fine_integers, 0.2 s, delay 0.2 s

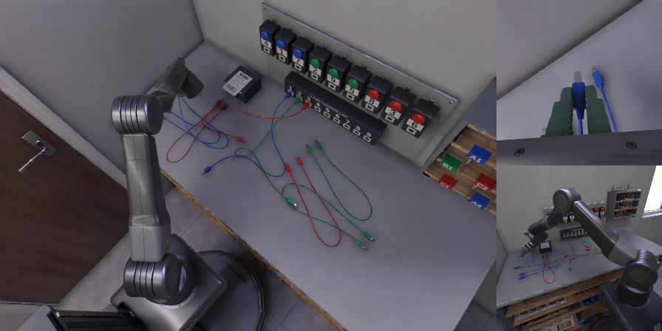R 595 560 129, 8 79 -61, 88 -34 -33, 13. Base. Camera 229 -345 1145, 25 37 -90, 66 -74 -12
59480,56035,12944,-20072,-11572,-6580,1289,0,0,0

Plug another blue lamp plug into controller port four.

62193,45514,16583,-20697,-7906,-5753,0,-5,-3,0
